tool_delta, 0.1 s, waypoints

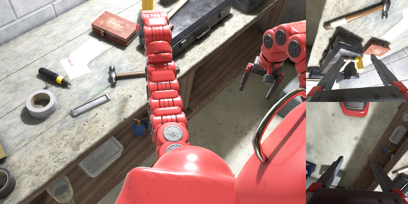R 365 777 617, 0 100 0, -92 0 40, 80. L 1 811 937, -5 79 61, -100 -8 2, 80. Camera 1045, 2 81 59, 100 -2 0

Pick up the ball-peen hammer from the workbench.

R500500500500500500500 L503533511488493500500
